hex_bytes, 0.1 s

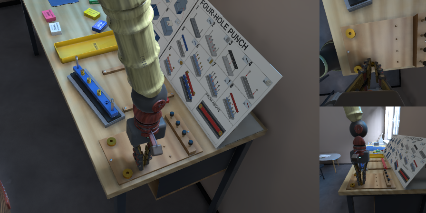R 26 841 518, 0 100 0, 93 0 37, 9. Camera 869, 7 76 65, 100 -9 0

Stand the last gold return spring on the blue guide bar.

8058047728047FA800FFD
